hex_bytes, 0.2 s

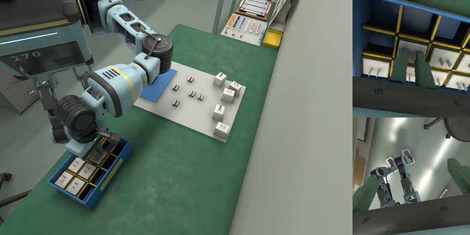R -676 425 374, 0 100 0, -98 0 -18, 110. L -220 616 294, 0 100 -2, -43 -2 -90, 13. Base. Camera 682, 4 81 59, 100 -5 0

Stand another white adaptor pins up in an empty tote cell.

8008008008008008000008058017FB800800800BE2800800800
